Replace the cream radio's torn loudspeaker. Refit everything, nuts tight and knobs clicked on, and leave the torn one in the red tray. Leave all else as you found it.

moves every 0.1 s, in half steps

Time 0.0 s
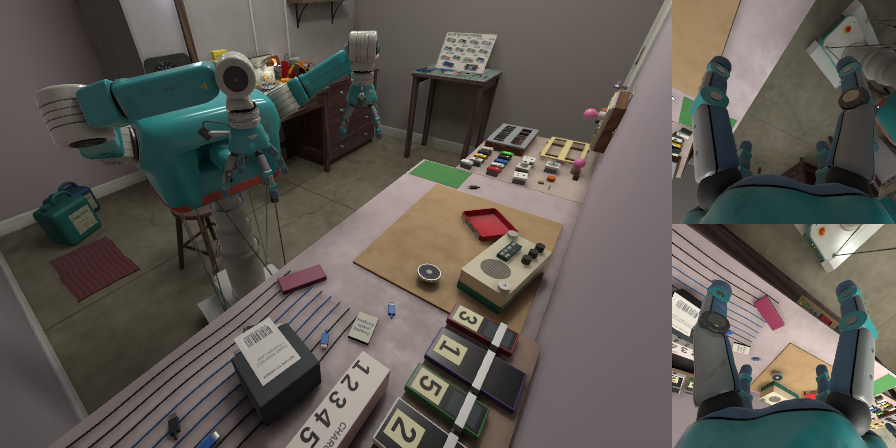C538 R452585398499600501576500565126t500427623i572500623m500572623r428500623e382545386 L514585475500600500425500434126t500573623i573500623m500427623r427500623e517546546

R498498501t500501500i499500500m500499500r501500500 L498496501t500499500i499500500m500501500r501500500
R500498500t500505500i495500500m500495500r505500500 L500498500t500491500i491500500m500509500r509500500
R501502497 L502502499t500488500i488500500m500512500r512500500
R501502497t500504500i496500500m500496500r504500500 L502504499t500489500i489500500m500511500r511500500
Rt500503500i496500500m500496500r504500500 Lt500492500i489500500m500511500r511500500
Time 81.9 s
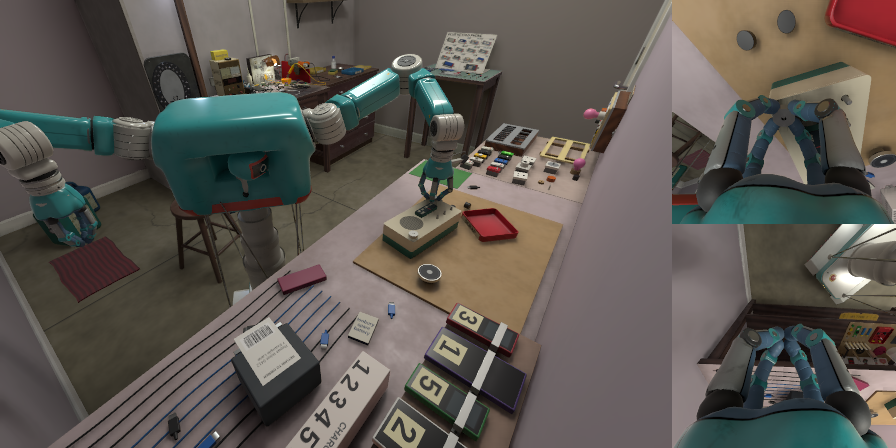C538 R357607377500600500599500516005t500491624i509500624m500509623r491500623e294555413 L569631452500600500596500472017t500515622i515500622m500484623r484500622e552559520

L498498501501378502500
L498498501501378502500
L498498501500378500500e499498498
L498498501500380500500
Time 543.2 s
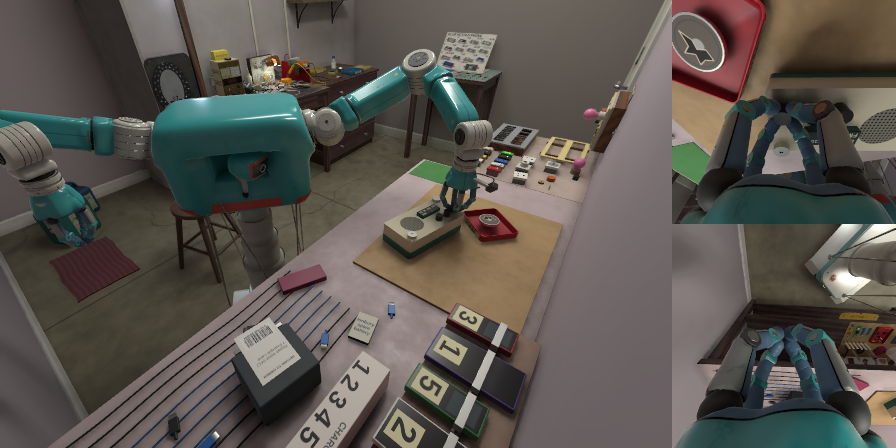C538 R357607377500600500599500516005t500491624i509500624m500509623r491500623e294555413 L580630436500600501483501401013t500512622i514500622m500486623r488500621e558554500

L500472500t500486491i479502486m500521488r520502487
L502462499t500488493i483502490m500517491r516502490
L503468501t500491496i486502493m500513494r513502494
L503480501i486502493r512502494
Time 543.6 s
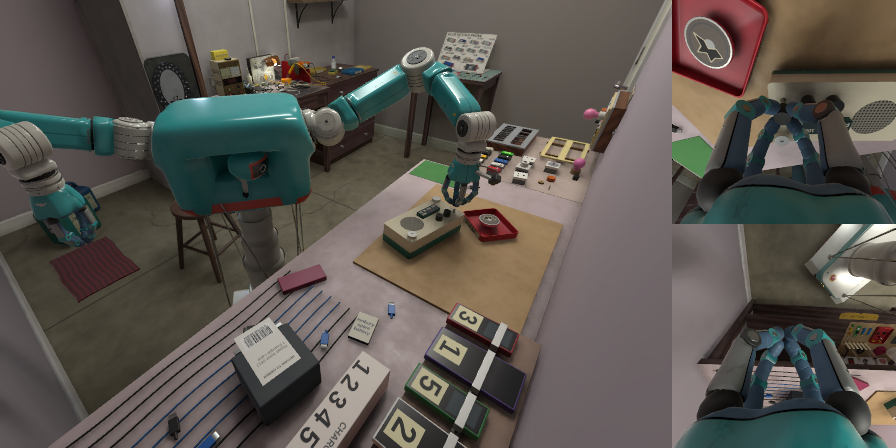C538 R357607377500600500599500516005t500491624i509500624m500509623r491500623e294555413 L581624435500600500483500401013t500513622i515500622m500485623r487500622e557552501

Lt500491495i486502493m500512494r512502493
Li487502493r513502493
Li487502493r513502493
Li487502493r512502493
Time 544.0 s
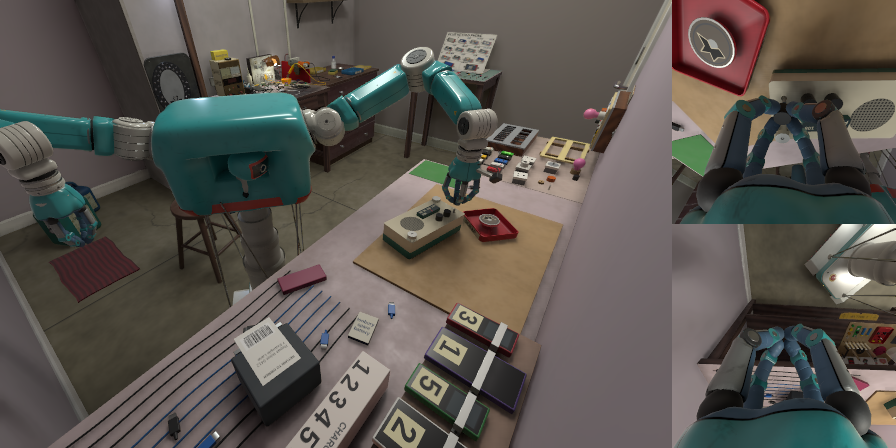C538 R357607377500600500599500516005t500491624i509500624m500509623r491500623e294555413 L581623435500600500483500401014t500513622i515500622m500485623r487500622e557552501

Li487502493r512502493
Li487502493r512502493
Li487502493r512502493
Li487502493r512502493
L498500501i487502493r512502494
L497506504i487502493m500512494r512502494
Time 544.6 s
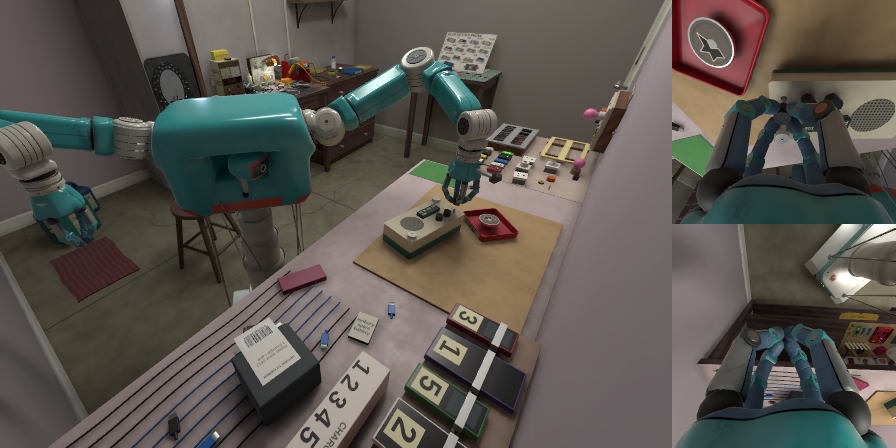C538 R357607377500600500599500516005t500491624i509500624m500509623r491500623e294555413 L581623435500600500483500401014t500513622i515500622m500485623r487500622e557552501

L496514505i487502493r512502494
L497516504i487502493r512502493
L499516503i487502493r512502493
L500514500i487502493r512502493
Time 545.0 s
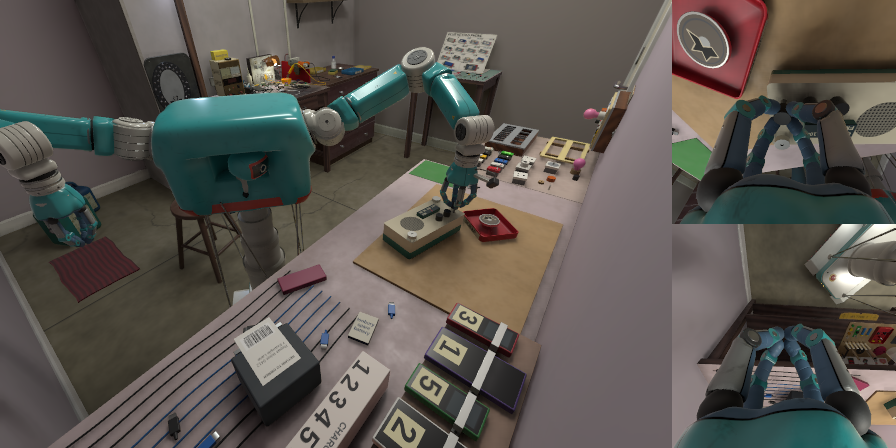C538 R357607377500600500599500516005t500491624i509500624m500509623r491500623e294555413 L580627436500600501483500401014t500513622i515500622m500485623r487500622e557552501

L498512501i487502493r512502494
L499514503i487503493r512503494
L499516503i487503493r512503494
L499512503t500490495i485503492m500514494r514503493
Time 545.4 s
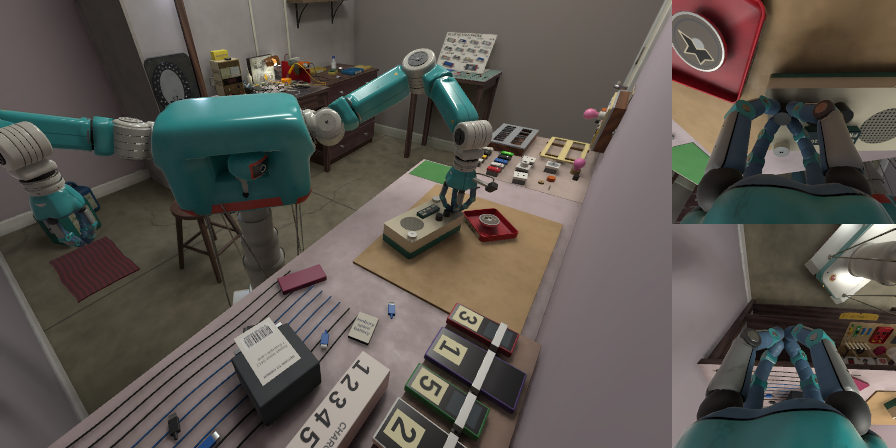C538 R357607377500600500599500516005t500491624i509500624m500509623r491500623e294555413 L580630436500600500483500401014t500513622i515500622m500485623r487500622e558553500

L499508503500500500500t500489494i483503491m500515492r516503491
Lt500488493i481503489m500517491r517503490
Li481503489r517503490
Li482503489r517503490
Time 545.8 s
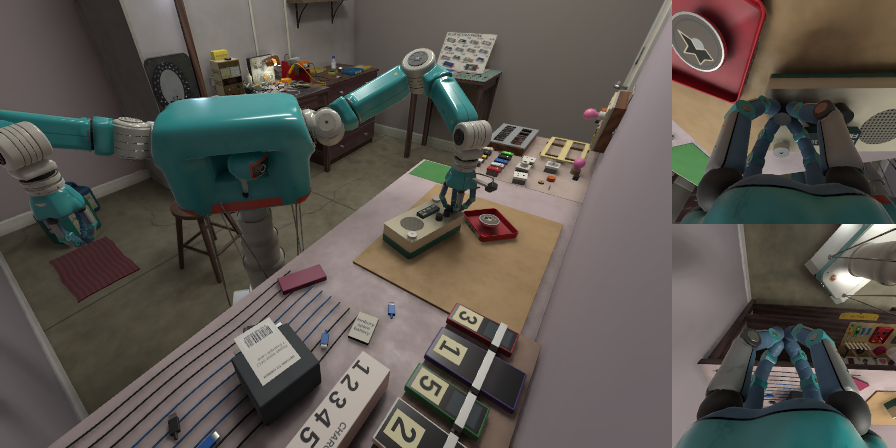C538 R357607377500600500599500516005t500491624i509500624m500509623r491500623e294555413 L580630436500600500483500401013t500512622i515500622m500485623r488500622e558553500

Li482503489r517503490
Lt500485491i478503486m500522487r521503487
Lt500476482i467502473m500534474r532502473
Lt500472477i462502465m500539465r537502465
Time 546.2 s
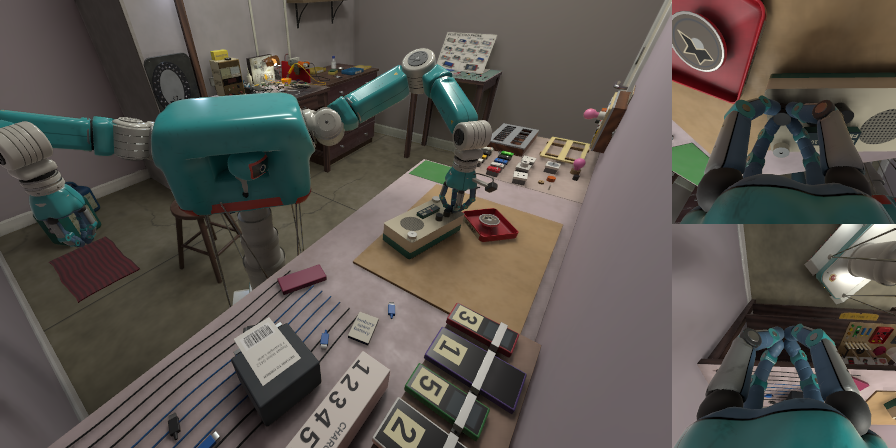C538 R357607377500600500599500516005t500491624i509500624m500509623r491500623e294555413 L580630436500600500483500401012t500512621i514500621m500486623r488500621e558553500

Lt500472477i462502464r537502465
Li462502465r536502466
Lt500473478i462502464m500539465r536502466
Li462502465r536502466
Li462502465r536502466
Li462502465r536502466
L500508504i462502465r536502466
L500514504i462502465r536502466
L500522504i462502465r536502466
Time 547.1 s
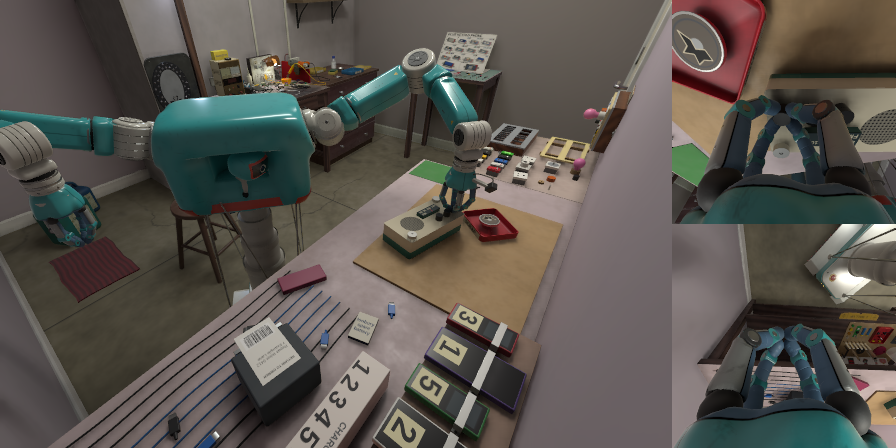C538 R357607377500600500599500516005t500491624i509500624m500509623r491500623e294555413 L580630436501600500483500401012t500511621i514500621m500486622r489500621e558553500

L499526503i462502464r536502466
L500530504t500473479i462500466m500540463
L500532504
Lr535500469
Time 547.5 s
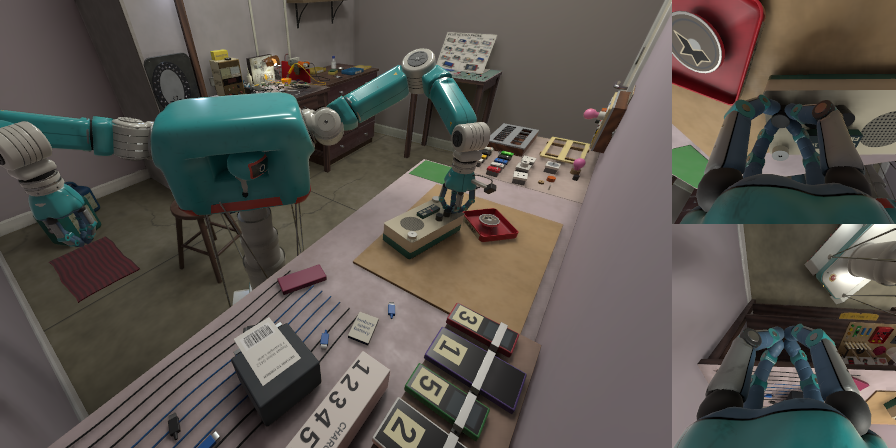C538 R356607378500600500599500516005t500491624i509500624m500509623r491500623e294555413 L580631435501600499483499401011t500510620i515500621m500486622r490500619e558553500

hold
L503526505
L503514505
L502500504
L502492504
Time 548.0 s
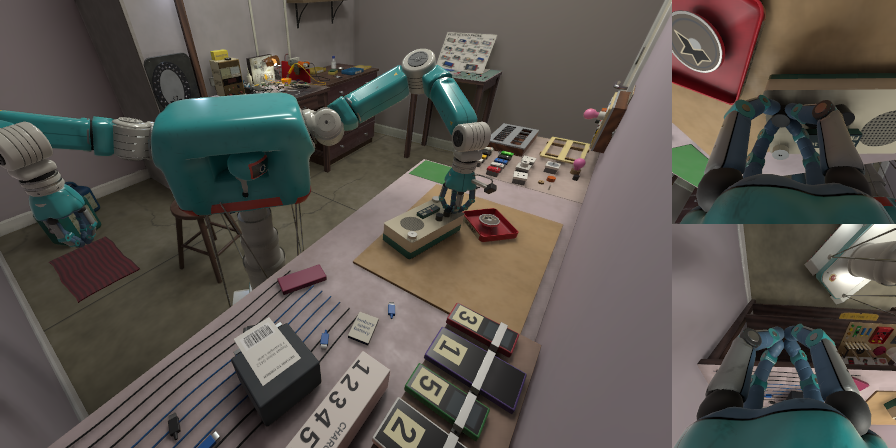C538 R357607377500600500599500516005t500491624i509500624m500509623r491500623e294555413 L580631436500600500483500401011t500511621i515500621m500486622r490500620e558553500

L502488504
L499490503t500473478m500539463r536500466
L499494503t500475481i465500471m500537468r534500471
Lt500479486i470500479m500532476r528500478
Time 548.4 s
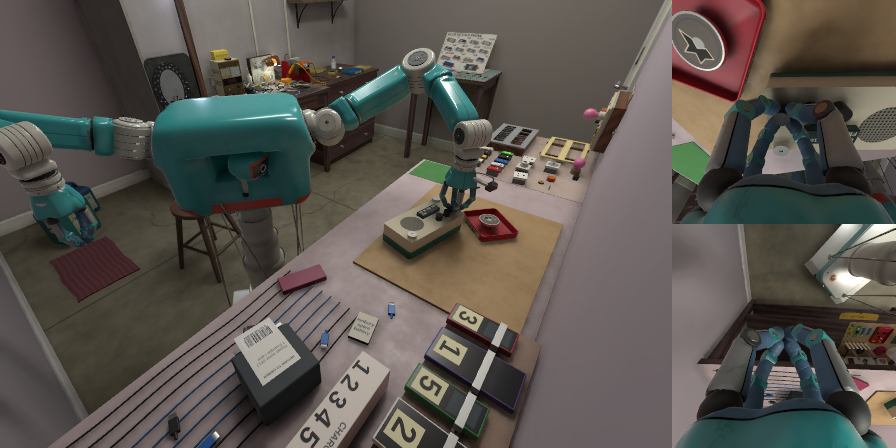C538 R357607377500600500599500516005t500491624i509500624m500509623r491500623e294555413 L580629436500600500483500401012t500511621i515500621m500486622r489500620e558553500

Lt500480487i471500480m500531477r528500479
L501496502
Li470500479
hold
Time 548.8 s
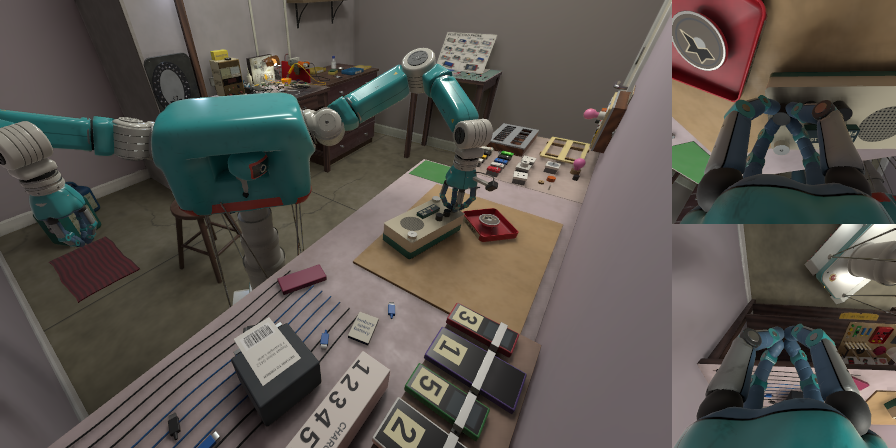C538 R357607377500600500599500516005t500491624i509500624m500509623r491500623e294555413 L580629436500600500483500401012t500512621i515500622m500486623r489500621e558553501

hold
L499502503
L499504503
L501506502
L501508502t500476483i467501475m500534473r531501475
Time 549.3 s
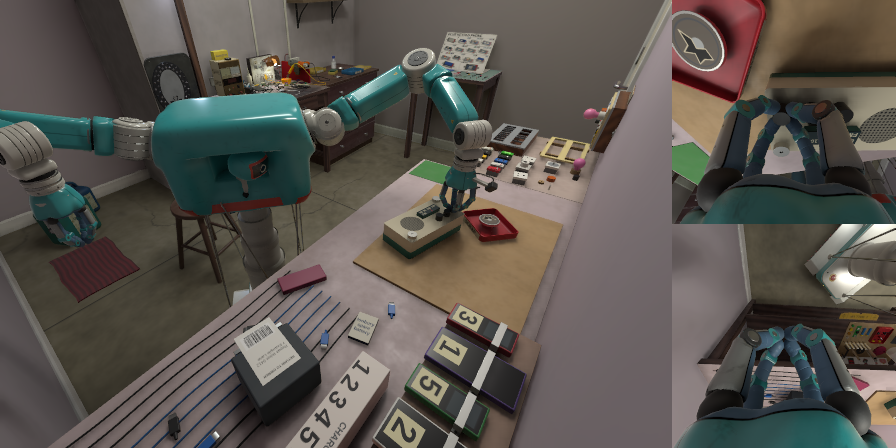C538 R357607377500600500599500516005t500491624i509500624m500509623r491500623e294555413 L580630436500600500483500401012t500512621i515500622m500486623r489500621e558553500

Lt500474480i464501470m500537468r534501470
Lt500472477i462501465m500539463r536501465
Li462501466
Li462501466r536501466
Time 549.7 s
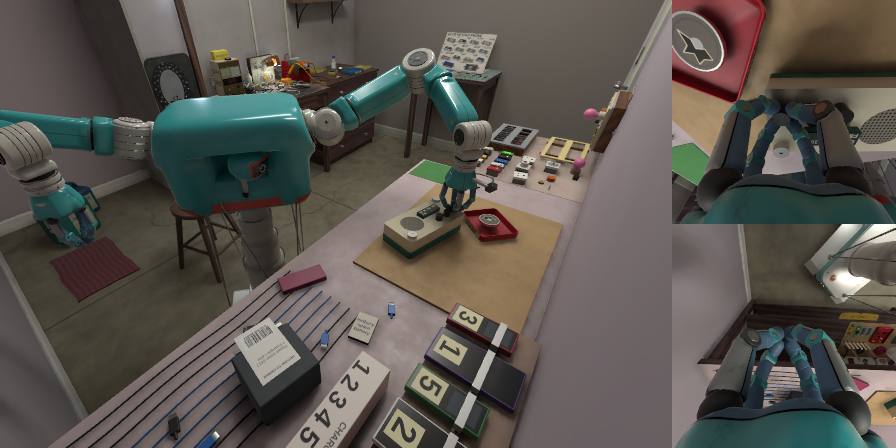C538 R357607377500600500599500516005t500491624i509500624m500509623r491500623e294555413 L580630436500600500483500401012t500511621i515500621m500486622r489500620e558553500

Lt500478484i468501477m500533475r530501476
L499502503t500492496i488500494m500513494r512500494
L501498502t500501500i501500500m500499500r499500500
Lt500502500i502500500m500498500r498500500
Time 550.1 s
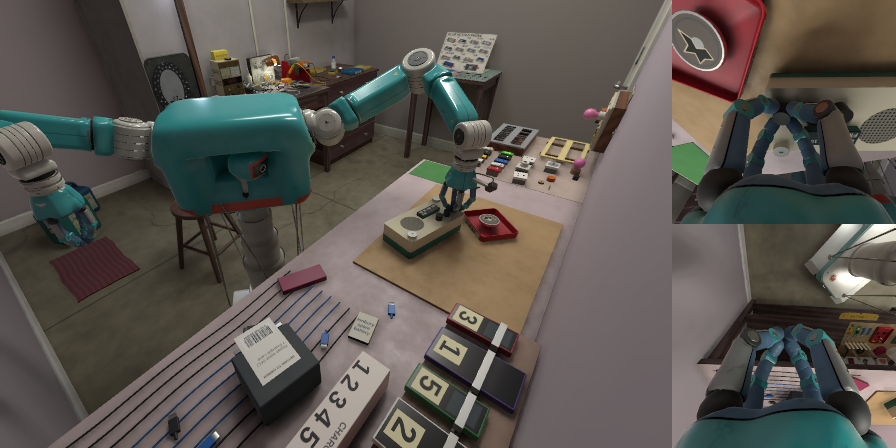C538 R357607377500600500599500516005t500491624i509500624m500509623r491500623e294555413 L580630436500600500483500401016t500513622i517500622m500484623r487500621e558553500

Lt500503500i502500500m500497500r497500500
L499500503t500503500i503500500m500497500r497500500
Lt500507500i506500500m500493500r492500501
Lt500507501i506500501r492500502
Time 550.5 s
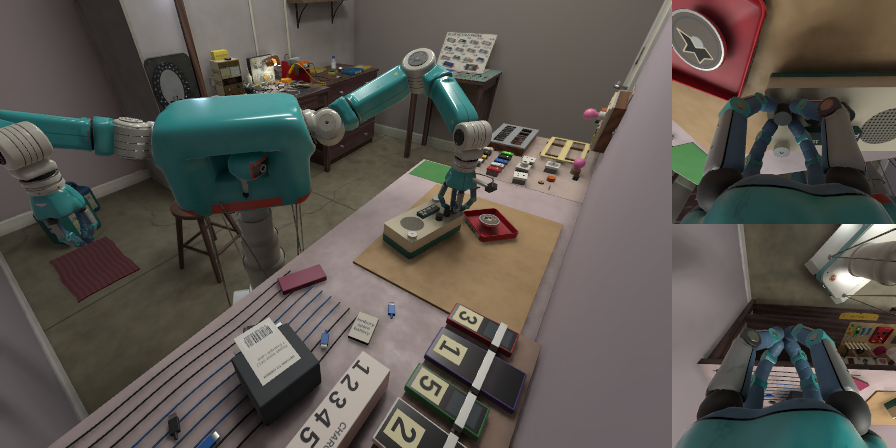C538 R357607377500600500599500516005t500491624i509500624m500509623r491500623e294555413 L580630436500600500483500401026t500519622i521500622m500480623r482500621e558553500

Li503500501m500496500
Li501500501
hold
L500496500t500497500i496500500m500504500r503500500
L503490501t500496500i495500500m500505500r504500500
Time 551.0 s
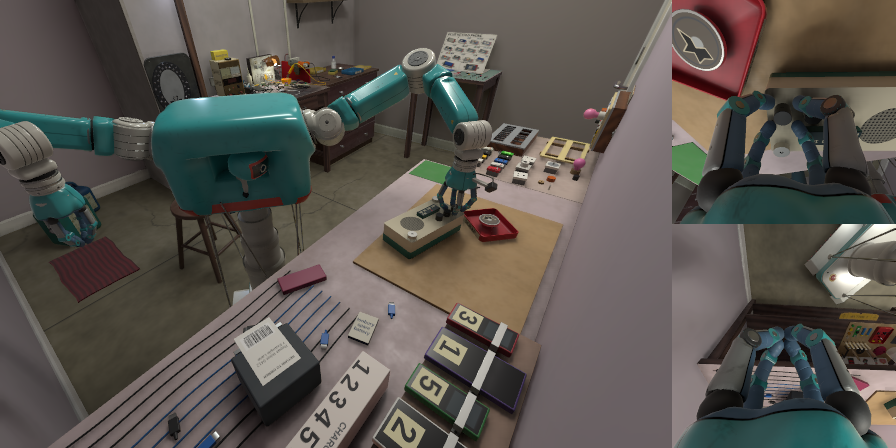C538 R357607377500600500599500516005t500491624i509500624m500509623r491500623e294555413 L580630436500600500483500401029t500521623i521500623m500479623r479500623e558553500

L503482501t500496500i495500500
L501478502t500496500i495500500m500505500r504500500
L501478502t500496500i495500500m500505500r504500500
L501482502t500496500i495500500m500505500r504500500
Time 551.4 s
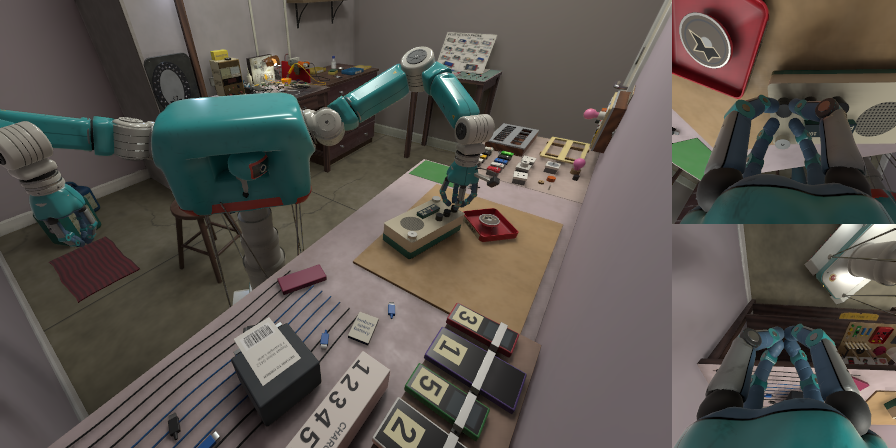C538 R357607377500600500599500516005t500491624i509500624m500509623r491500623e294555413 L581626436500600500483500401018t500516623i516500623m500484623r484500623e557552501

L500488500t500496500i495500500m500505500r504500500
Lt500496500i495500500m500505500r504500500
Lt500496500i494500500m500505500r505500500
L501502502t500496500i494500500m500506500r505500500
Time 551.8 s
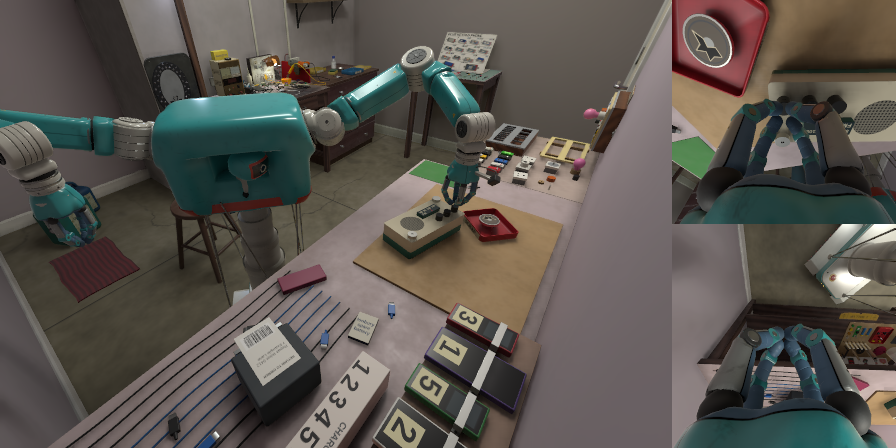C538 R357607377500600500599500516005t500491624i509500624m500509623r491500623e294555413 L581625436500600500483500401008t500511623i510500624m500489624r488500623e557552501

L499504503t500496500i494500499m500506499r505500500
L499514503t500496500i494500499m500506499r505500500
L501522502t500495500i495500499m500506499r505500500
L498532501t500495500r506500500
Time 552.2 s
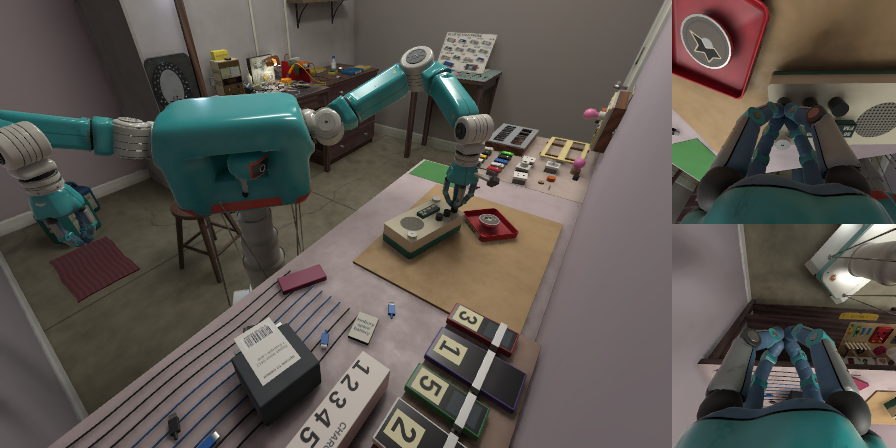C538 R356607378500600500599500516005t500491624i509500624m500509623r491500623e294555413 L581626436501600500483500401002t500508624i507500624m500493624r491500624e557552501

L499540503t500497499i497500499m500503499r504500499
L501544502t500490494i485500492m500515492r514500492
L501540502t500478484i468500475m500531476r531500476
L501528502t500470474i459500457m500541458r540500459
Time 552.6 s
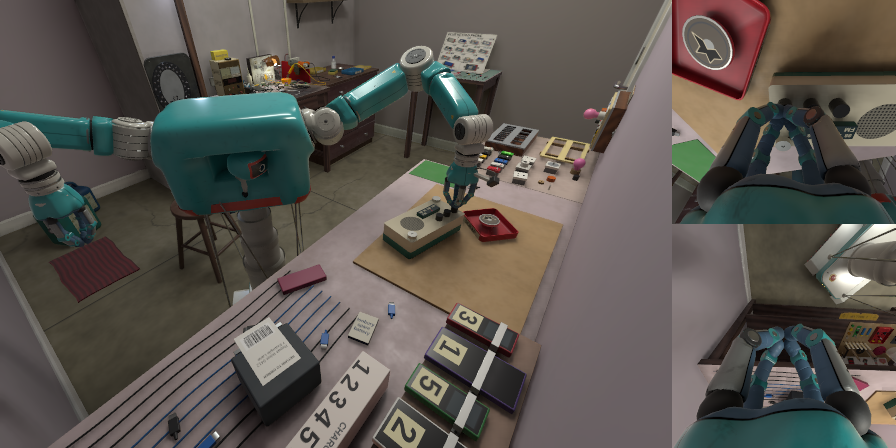C538 R356608378500600500599500516005t500491624i509500624m500509623r491500623e294555413 L581627436502600499483499401000t500505623i506500623m500495623r494500623e557552501

L498512501t500470472i458500454m500541455r540500456
L496502502t500470473i459500455m500540456
L496494502r539500457
Lt500471474
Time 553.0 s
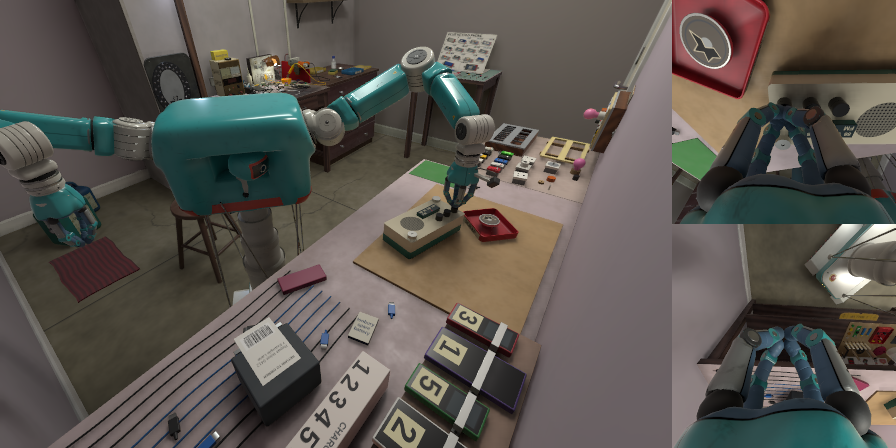C538 R357607377500600500599500516005t500491624i509500624m500509623r491500623e294555413 L581626436500600500483500401000t500505622i505500623m500495623r495500622e557552501

L498494501
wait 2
L501496502500498500500t500474477i462500461m500537462r536500463
L502496504t500490490i480500482m500519483r519500483
Lt500510499i507500498m500493498r493500498
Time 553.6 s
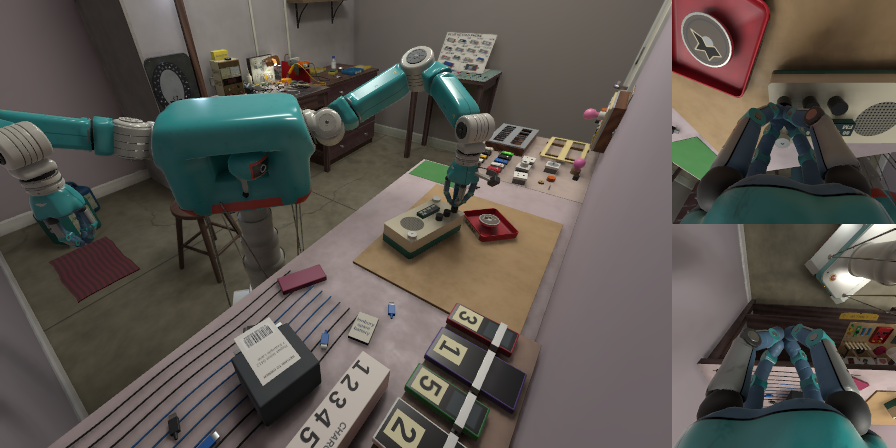C538 R357607377500600500599500516005t500491624i509500624m500509623r491500623e294555413 L581626436500600500484500401000t500505622i505500623m500495623r494500622e557552501

Lt500518501i518500500m500482500r483500501
hold
Lt500510502m500487502
Li505500501m500494501
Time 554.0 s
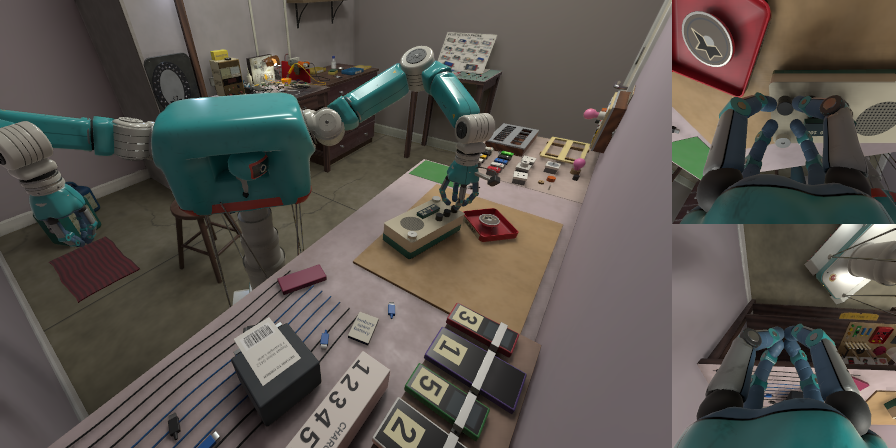C538 R357607377500600500599500516005t500491624i509500624m500509623r491500623e294555413 L581626436500600500484500401029t500522623i521500623m500479622r479500623e557552501

L500500500
L500502500
L500504500t500499500m500500501
L499508503i499500500m500501500r501500500
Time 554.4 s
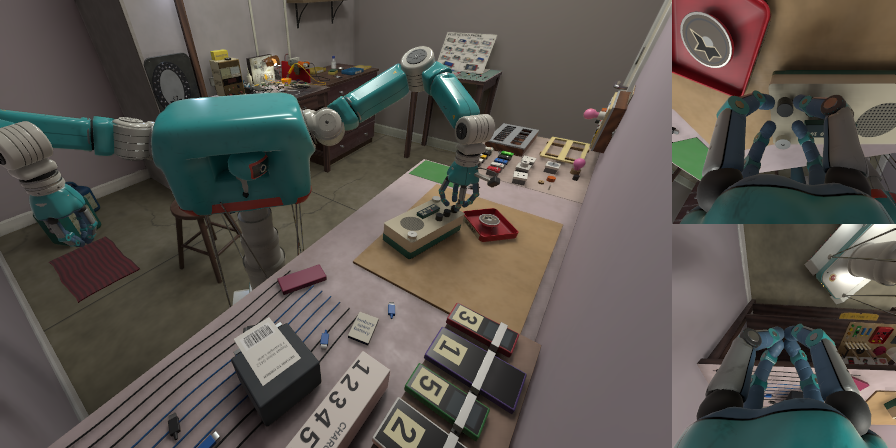C538 R357607377500600500599500516005t500491624i509500624m500509623r491500623e294555413 L581627436500600500484500401032t500523623i523500623m500477623r477500623e557552501

L499512503m500501500
L500512500
L500510500
hold
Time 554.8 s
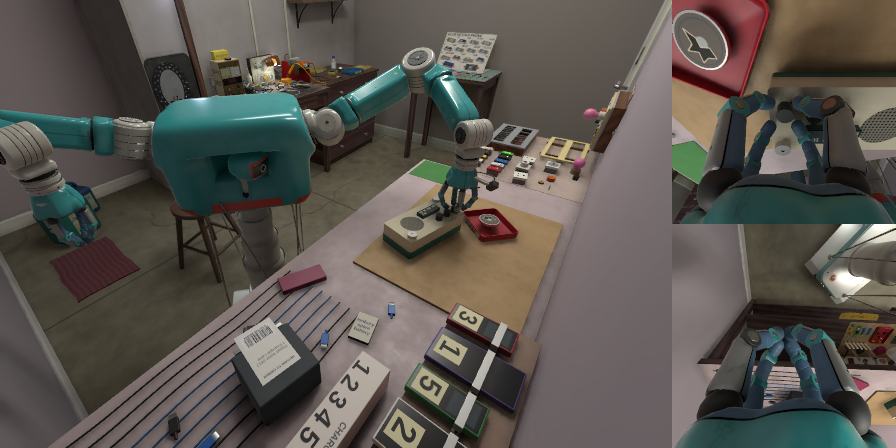C538 R357607377500600500599500516005t500491624i509500624m500509623r491500623e294555413 L581630436500600500484500401030t500522623i522500623m500478623r478500623e557553500

hold
hold
Lt500495500i495500500m500505500r505500500
hold
Lt500495500i495500500m500505500r506500500
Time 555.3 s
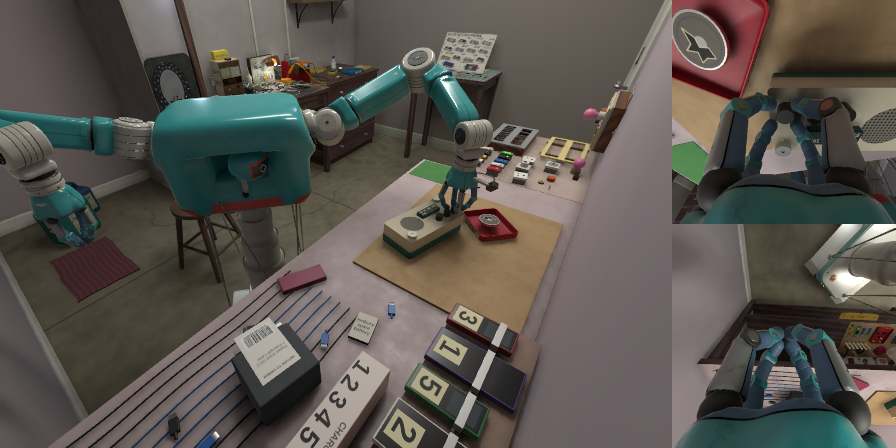C538 R357607377500600500599500516005t500491624i509500624m500509623r491500623e294555413 L581630436500600500484500401024t500518623i519500623m500481623r481500624e558553500

Lt500495500i495500500m500505500r505500500
Lt500492496i489500495m500511495r511500494
Lt500483489i476500484m500524484r525500483
Lt500477484i470500476m500529477r531500475
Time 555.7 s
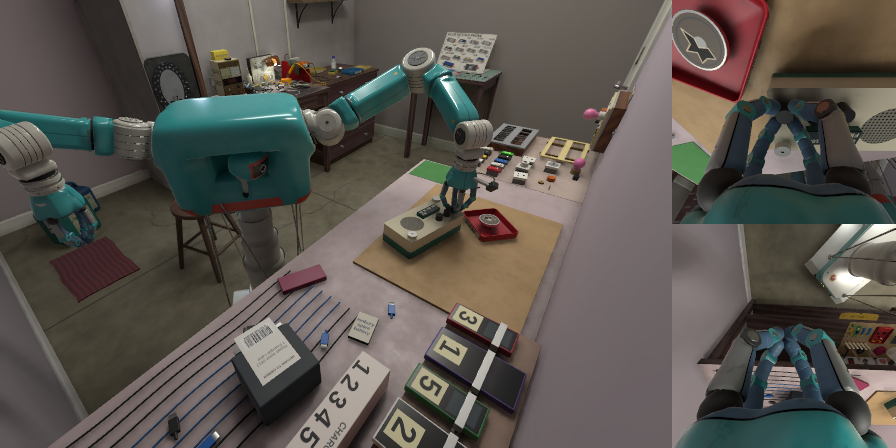C538 R357607377500600500599500516005t500491624i509500624m500509623r491500623e294555413 L581630436500600500484500401014t500515622i514500622m500487621r486500622e558553500

L501498502t500484490i478500486m500520487r523500485
Lt500481488i475500482m500523484r527500481
Lt500480487i474500481m500524483r527500480
Li473500481m500525482r528500480
Lt500477484i470500476m500528478r531500475
Lt500475482i467500472m500531474r534500471
L499494503t500472478i464500467m500534469r537500465
L499490503r537500466
Lt500473479
L500490500i465500468m500534470
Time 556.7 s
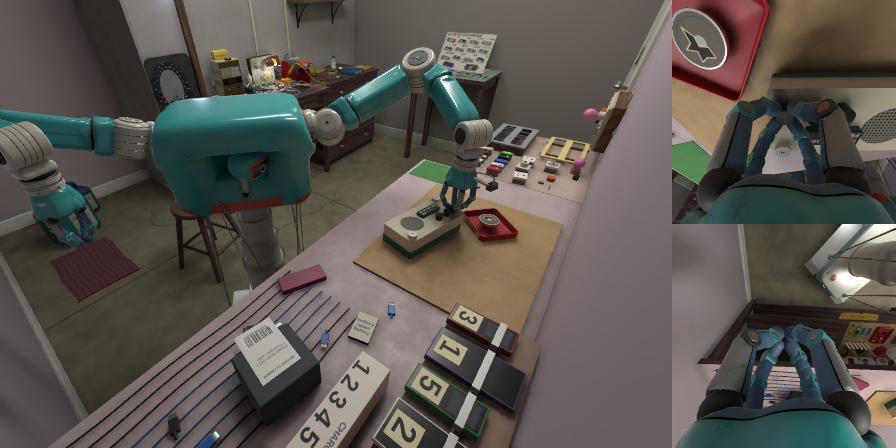C538 R357607377500600500599500516005t500491624i509500624m500509623r491500623e294555413 L581630436500600500484500401011t500514621i512500621m500489620r487500622e557552501

hold
hold
hold
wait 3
L501500502
